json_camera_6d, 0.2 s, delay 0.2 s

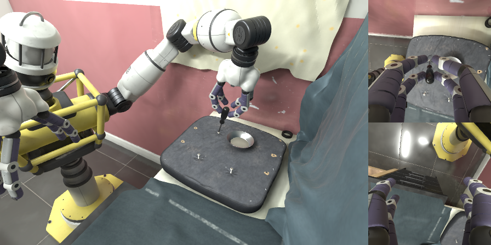R -444 115 627, 0 82 58, 24 -56 79, 202, tips 29 -117 235, 29 116 235, -29 116 235, -29 -116 235. L 191 -70 877, -4 61 79, 89 38 -24, 11, tips 29 19 235, 29 -18 235, -29 -22 235, -29 24 235. Camera 672, 0 -82 -58
{"right": {"position": [-0.444, 0.115, 0.627], "rotation": [-0.970, -0.138, 0.199, 0.242, -0.561, 0.791], "gripper": 0.202, "thumb": [0.029, -0.117, 0.235], "index": [0.029, 0.116, 0.235], "middle": [-0.029, 0.116, 0.235], "ring": [-0.029, -0.116, 0.235]}, "left": {"position": [0.191, -0.070, 0.877], "rotation": [0.448, -0.698, 0.558, 0.893, 0.378, -0.243], "gripper": 0.011, "thumb": [0.029, 0.019, 0.235], "index": [0.029, -0.018, 0.235], "middle": [-0.029, -0.022, 0.235], "ring": [-0.029, 0.024, 0.235]}}

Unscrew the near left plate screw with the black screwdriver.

{"right": {"position": [-0.444, 0.115, 0.627], "rotation": [-0.970, -0.138, 0.199, 0.242, -0.562, 0.791], "gripper": 0.202, "thumb": [0.029, -0.117, 0.235], "index": [0.029, 0.116, 0.235], "middle": [-0.029, 0.116, 0.235], "ring": [-0.029, -0.116, 0.235]}, "left": {"position": [0.205, -0.057, 0.868], "rotation": [0.943, -0.248, 0.221, 0.331, 0.740, -0.585], "gripper": 0.012, "thumb": [0.029, 0.019, 0.234], "index": [0.029, -0.018, 0.235], "middle": [-0.029, 0.026, 0.209], "ring": [-0.029, -0.026, 0.209]}}
